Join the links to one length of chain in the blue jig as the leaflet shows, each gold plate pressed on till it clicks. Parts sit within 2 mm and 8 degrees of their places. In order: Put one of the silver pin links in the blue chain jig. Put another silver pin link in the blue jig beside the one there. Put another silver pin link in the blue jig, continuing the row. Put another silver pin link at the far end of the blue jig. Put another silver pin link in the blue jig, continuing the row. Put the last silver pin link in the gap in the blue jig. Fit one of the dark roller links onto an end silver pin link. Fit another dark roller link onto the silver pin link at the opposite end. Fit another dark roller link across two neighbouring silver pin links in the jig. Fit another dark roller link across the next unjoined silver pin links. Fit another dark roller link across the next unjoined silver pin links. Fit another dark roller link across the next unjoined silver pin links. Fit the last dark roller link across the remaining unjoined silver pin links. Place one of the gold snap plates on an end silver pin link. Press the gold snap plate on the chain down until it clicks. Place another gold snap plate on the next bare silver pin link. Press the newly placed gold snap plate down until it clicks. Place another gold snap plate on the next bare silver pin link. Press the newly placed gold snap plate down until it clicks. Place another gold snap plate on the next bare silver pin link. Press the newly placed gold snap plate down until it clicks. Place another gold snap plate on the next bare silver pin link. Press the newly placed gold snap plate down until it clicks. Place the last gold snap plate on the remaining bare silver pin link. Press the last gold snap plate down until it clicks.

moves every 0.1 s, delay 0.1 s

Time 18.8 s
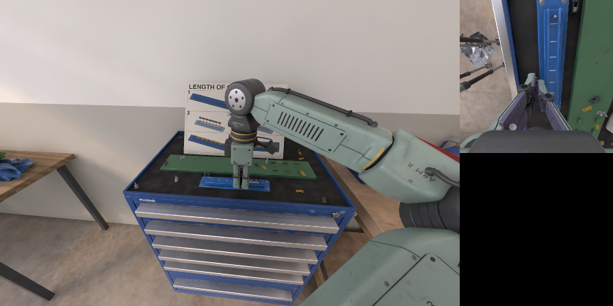C532 R512575337500600500513500599003e577539280 E501532

R508499512501497499500
R504501506
hold
hold
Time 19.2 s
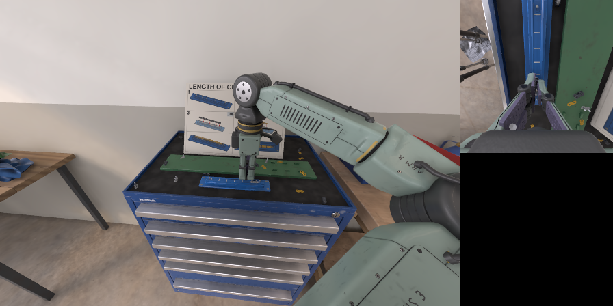C532 R516574343500600500509500600003e576540281 E501532

hold
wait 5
R500503500500500501500
R500506500499500502500
R500507500
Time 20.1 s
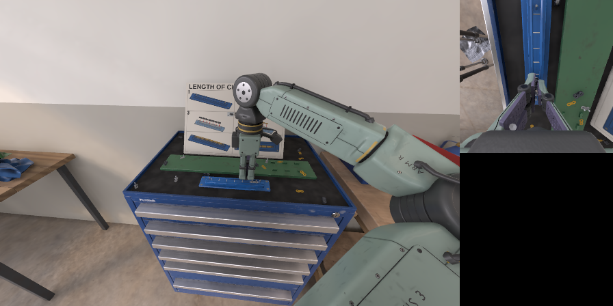C532 R516574343500600500509500600003e576540281 E501532

R500506500
R500505500
R500505500
R500503500
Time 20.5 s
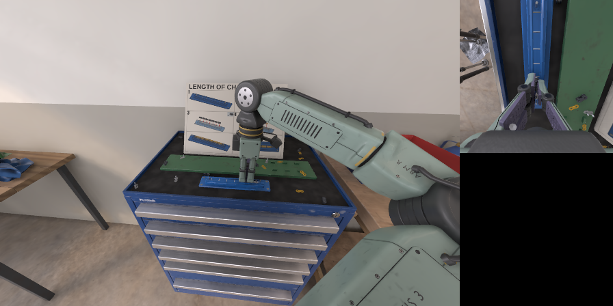C532 R516577343499600499509501600003e577542282 E501532

R500502500
hold
hold
R500502500500500501540
R500502500500500501540
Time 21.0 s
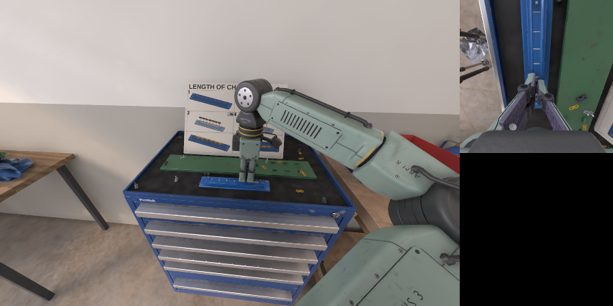C532 R516577343499600499509501600003e577542282 E501532

R500501500500500500540
R500499500500500500540
R500499500500500500540
R500500500500500500540
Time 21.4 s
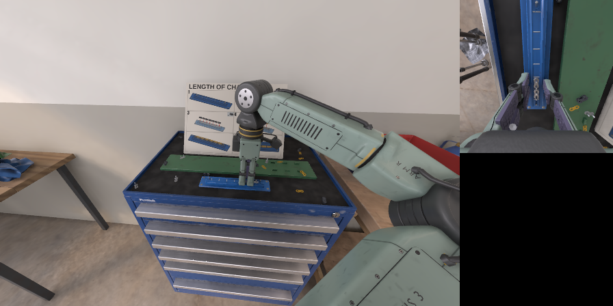C532 R516577343498600499509501600031e578542282 E501532

R500500500500500500537
hold
hold
hold
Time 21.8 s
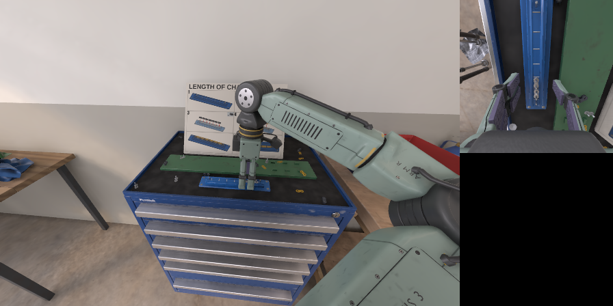C532 R516577343498600499509501600067e578542282 E501532

hold
hold
R500498500
R500494500
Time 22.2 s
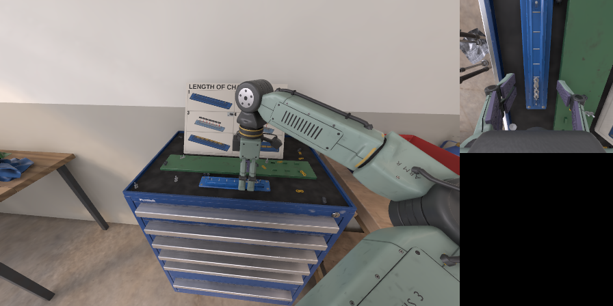C532 R516577343498600499509501600077e578542282 E501532

R507491507
R518490519500502499500e496495503
R528493530500504499500e496497505
R534497535500504499500e496501509
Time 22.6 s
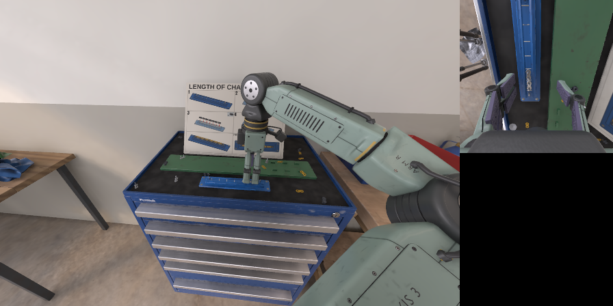C532 R521573349499600499511501599077e577541283 E501532

R535502536501504499500e496504512
R531505532501504499500e497505510
R524506524501503499500e498505508
R515507515501502499500e499504505
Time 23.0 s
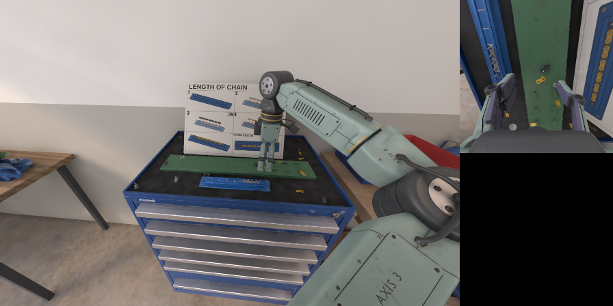C532 R535574363499600499517501599077e575543287 E501532

R508506508
R503504504
hold
hold
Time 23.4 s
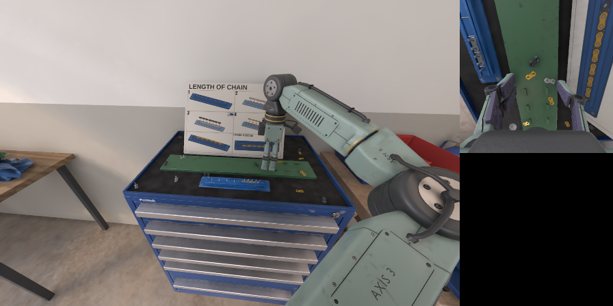C532 R538576366500600500518500598077e575544289 E501532

hold
R500501500
R500502501
R500506500
R500508500
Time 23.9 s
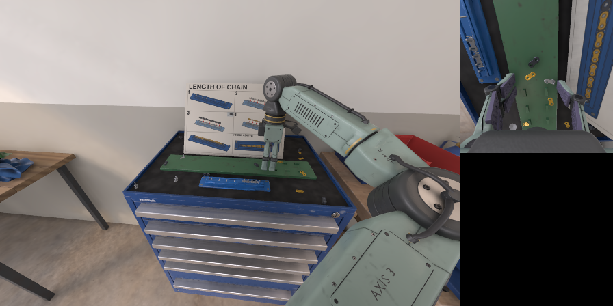C532 R538577366500600500518500598077e575544289 E501532

R500507500
R500504500
R500502498
R500501497
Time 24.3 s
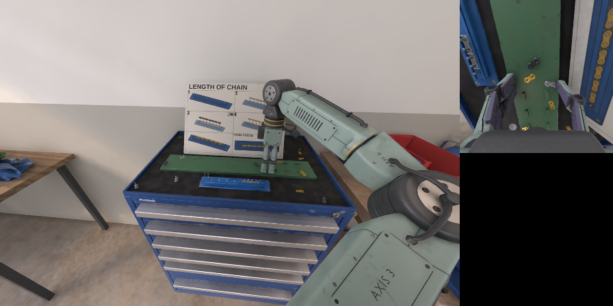C532 R538580366500600500518500598077e575546289 E501532

R499500494
R498500492
R498500490
R498500490
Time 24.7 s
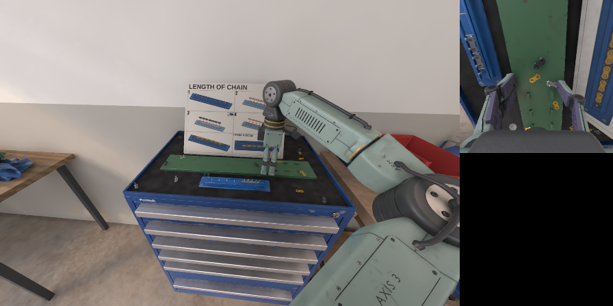C532 R537580363500600500518500598077e577546287 E501532

R499500490e503496492
R498500491
R499499494
R499500497
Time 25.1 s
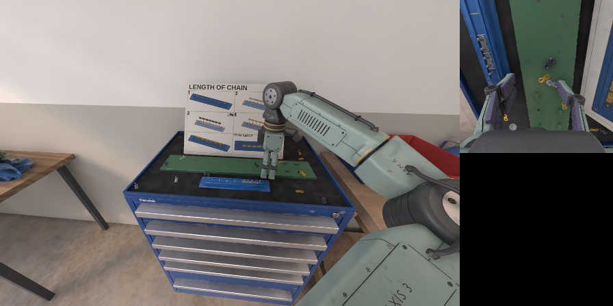C532 R536580359500600500518500598077e578545284 E501532

R500500499
hold
hold
R500496500500500500460
R500491500500501500460
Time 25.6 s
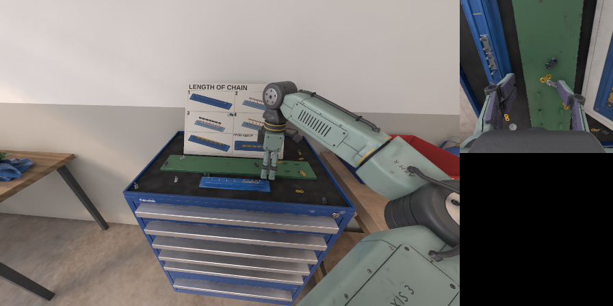C532 R536580359500600500518500598077e578545283 E501532

R500487501500507500460
R500487502500514500460
R500490503500523500460e493486499
R501495504500530500462e493485497
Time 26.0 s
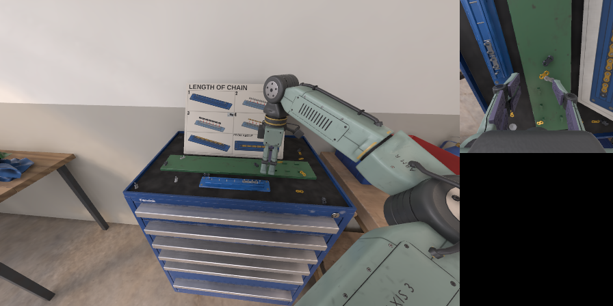C532 R536575359500600500528500596057e577543283 E501532

R501497504500533500500e494487498
R501498505500534500500e494488498
R501499504500533500500e497496502
R501499504500533500500e499503505
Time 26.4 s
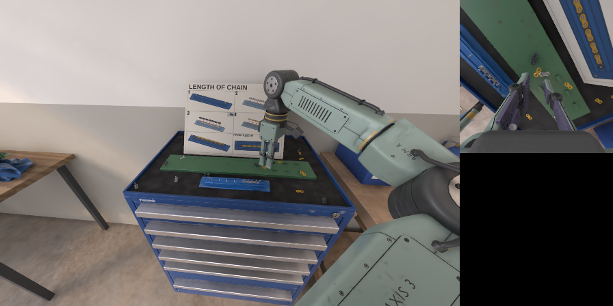C532 R537573361500600500569500573021e574537282 E501532

R501500505500534500500
R501500505500534500500
R500500504500533500500e499502504
R500501504500533500500e500503504
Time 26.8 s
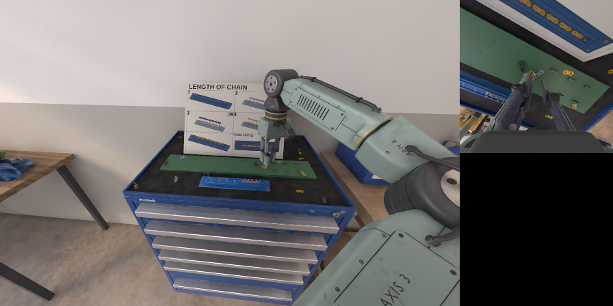C532 R537573363500600500595500530019e573536284 E501532

R501502505500534500500e498499502
R501502504500533500500e500504504
R501503504500530500500e501506505
R500504504500525500500
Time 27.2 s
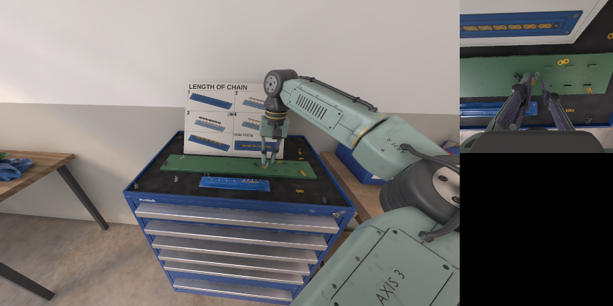C532 R537573365500600500598500482019e573538286 E501532

R500503502500518499500
R500502501500511500500
R500502501500505500500
R500502500500502500500
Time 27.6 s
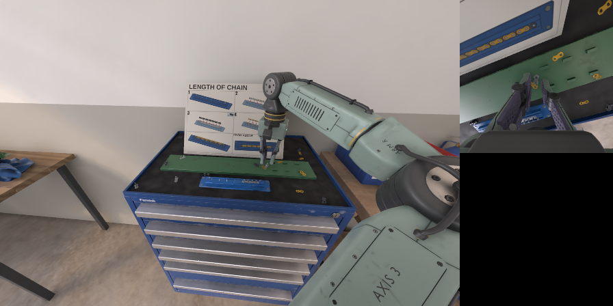C532 R538575366500600500589500455019e573538286 E501532

R500501500
hold
hold
hold
R500500500500500500492
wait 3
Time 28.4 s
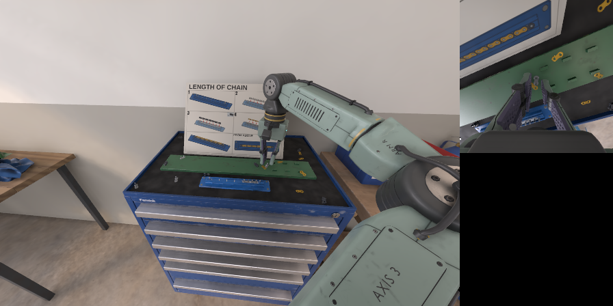C532 R538576366500600500588500453019e573538286 E501532

hold
hold
R500500500500502500500
R500501500500506500500
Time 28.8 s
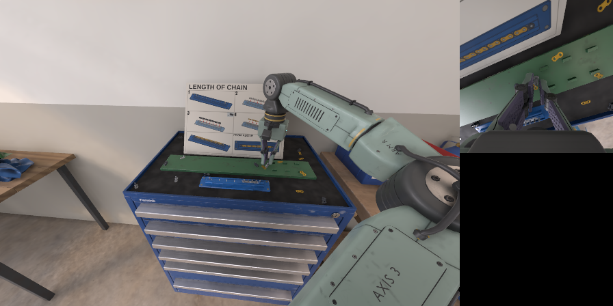C532 R538576366500600500588500453011e573538286 E501532

R499503499500506500500
R499507499500503500500
R500508500
R501506500
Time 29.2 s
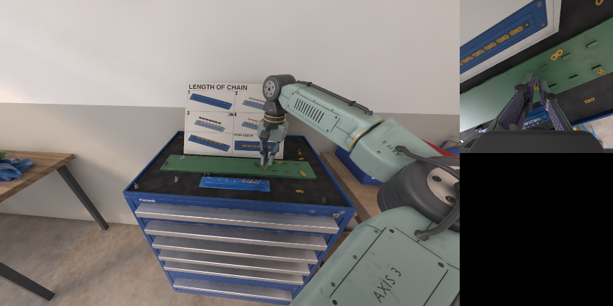C532 R537577366500600500585500447011e573538286 E501532

hold
hold
hold
R500500501500500500490
hold
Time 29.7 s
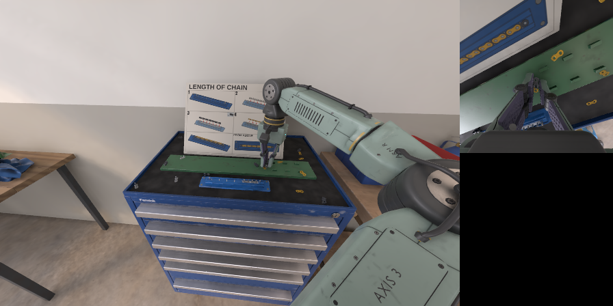C532 R538579366500600500585500447011e573539286 E501532

hold
hold
hold
hold
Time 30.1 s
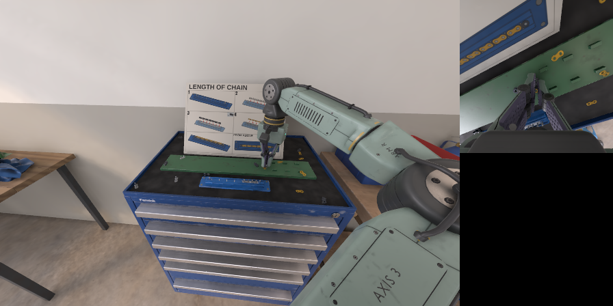C532 R538579366500600500585500447004e573539286 E501532

hold
hold
R500497500
R499492499e497494498
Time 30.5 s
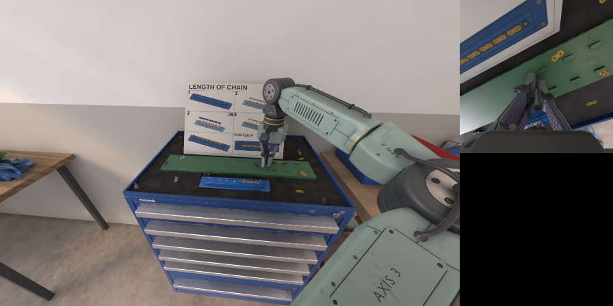C532 R538579366500600500585500447003e573539286 E501532

R496488496500492500500e497494498
R490486492500478500500e499498499
R485488489500469500500e501502500
R483492487500466500500e502504501
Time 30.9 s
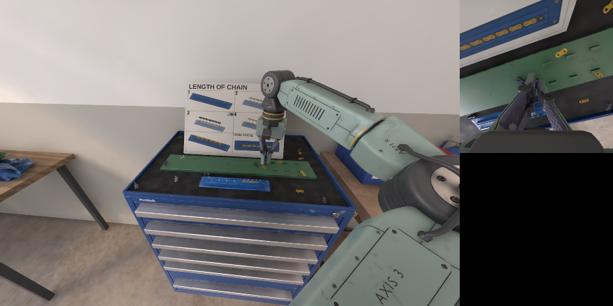C532 R535573364500600500594500466003e573537285 E501532

R484495487500466500500e503506502
R484496487500466500500e503508503
R484498488499467500500e502509505
R483499488499466500500e502509505
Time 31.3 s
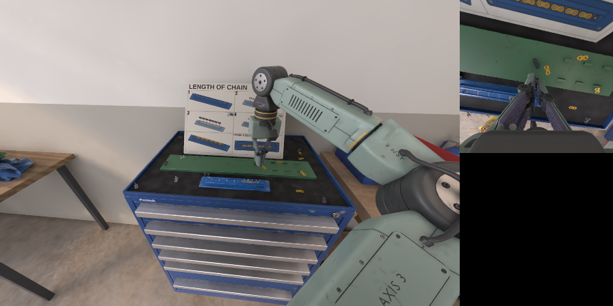C532 R528571358500600501599499516003e574539286 E501532

R484499487499465500500e502509506
R484499487500466500500e502510506
R484500487500466501500e501511507
R484502488499467500500e500503502
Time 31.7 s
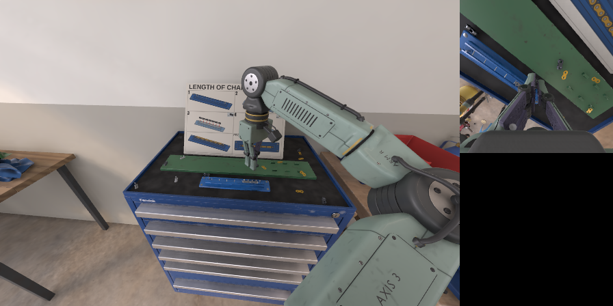C532 R521571353500600501578499562003e575544288 E501532

R484502488499466500500e499496499
R484502487500466500500e499501502
R485504488500468500500e500503502
R487505490499471500500e499497499
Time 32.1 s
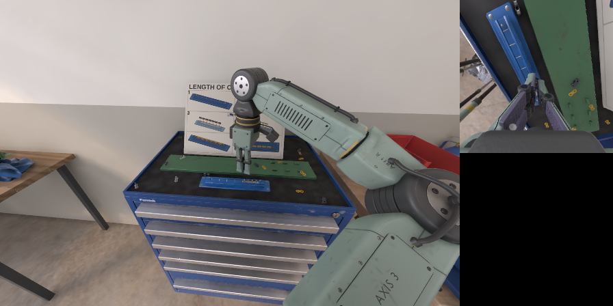C532 R514572347500600501539499592003e575544289 E501532

R490505492499478500500e500498499
R493505494500486501500e501503501
R496505497500492501500
hold
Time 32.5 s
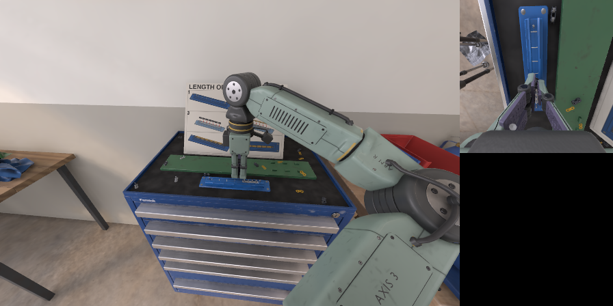C532 R510574344500600500511500599003e574545289 E501532

R500502500500499500500
R500501500
hold
hold
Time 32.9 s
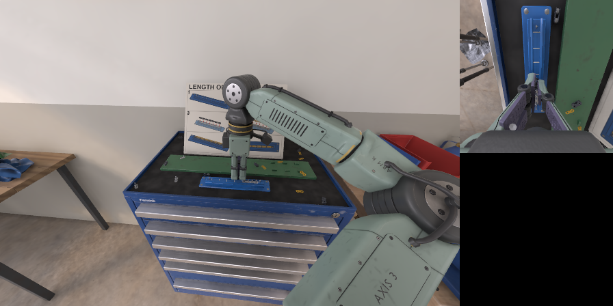C532 R510575344500600500509500600003e575546290 E501532

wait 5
R500503500500500501500
R500505500499500502500
R500506500
R500505500
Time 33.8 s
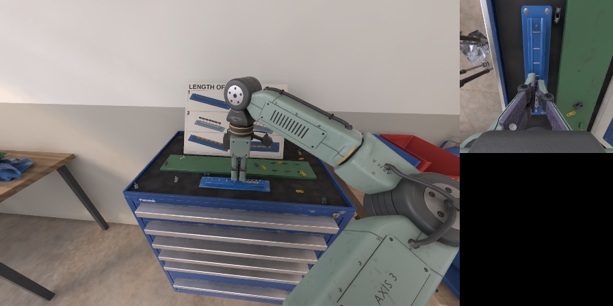C532 R510576344498600499509501600003e575547290 E501532

R500505500
R500505500
hold
R500501500
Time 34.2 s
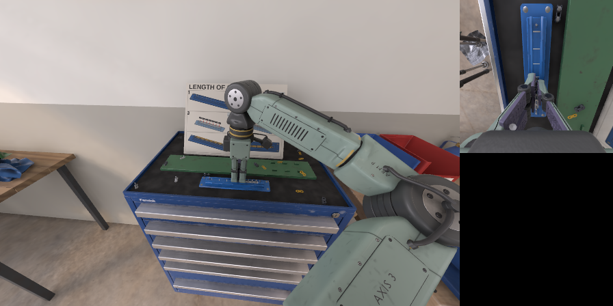C532 R510578344498600499509501600003e576548290 E501532

hold
hold
R500501500500500500512
hold
hold
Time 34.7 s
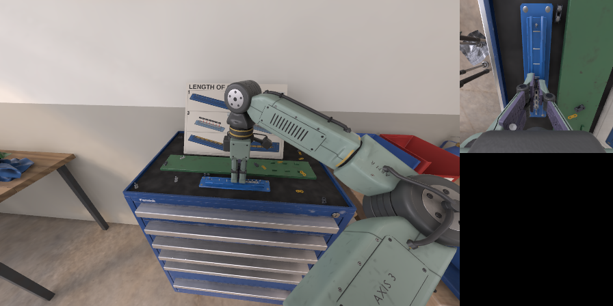C532 R510578344498600499509501600010e576548290 E501532

hold
R500497500
R500493500
R490489499
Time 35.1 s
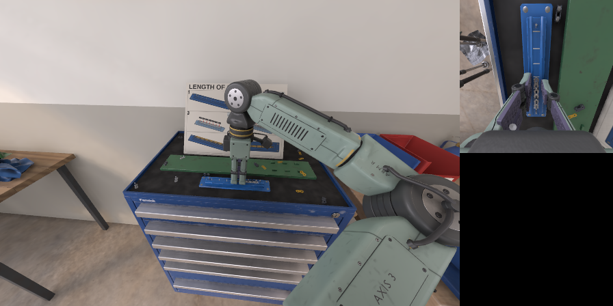C532 R510577344498600499509501600018e576548290 E501532

R473487499500501500500e484484512
R457488499e476479518
R448492498500502499500e471480523
R446496498e468482525
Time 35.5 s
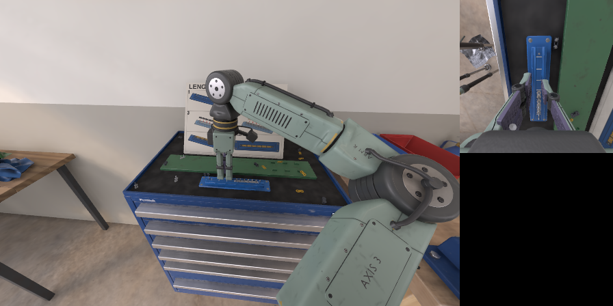C532 R497572343499600499510501599018e570542294 E501532

R443498498500502500500e465483525
R444499498e464494529
R445500498501502500500e462502533
R445502499e460500529
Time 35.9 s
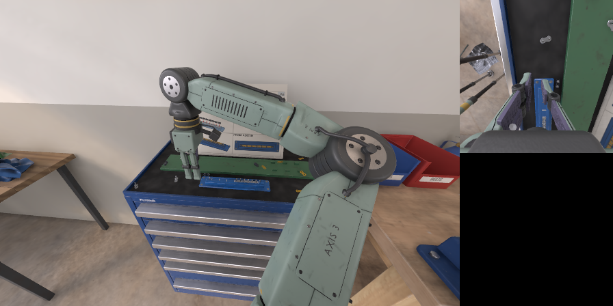C532 R473571342500600499513501599018e554536306 E501532

R444503498501502500500e457501527
R445504498e455507527
R445506498500502501500e454504522
R448508498e456500515
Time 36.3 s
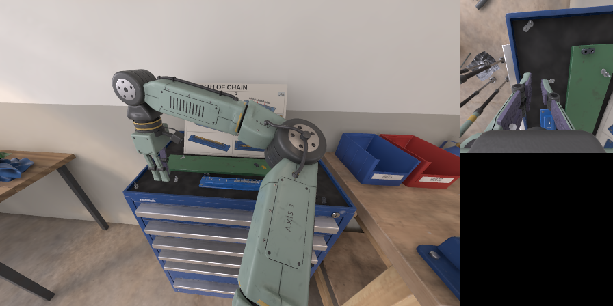C532 R449573341500600500515500599018e535537318 E501532

R457509499501501500500e463499510
R467510499e472501507
R480510500500501501500e485502504
R490508500
